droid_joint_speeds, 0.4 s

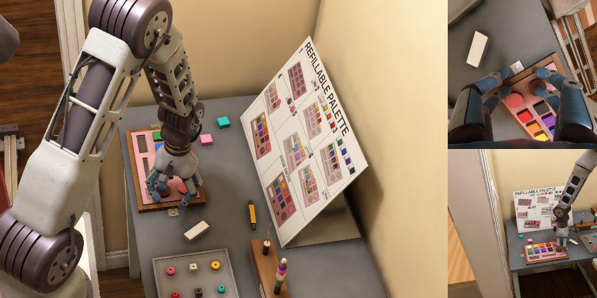R joints -45 36 125 -1 25 -104, 571 291 39, -7 -9 -99, -87 50 2, 44, tips 19 -30 147, 18 30 147, -18 30 144, -18 -30 147. Torso joints 416. Base. Camera 373 -773 1401, 19 65 -74, 98 -21 6

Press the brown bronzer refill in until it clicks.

[0.18, -0.23, 0.13, -0.01, 0.04, 0.07, 0.74, 0.000, 0.013, 0.000, 0.000, -0.015, 0.000, 0.000, -0.016, -0.005, 0.000, 0.012, 0.001, 0.001, 0.000, 0.000, 0.000]
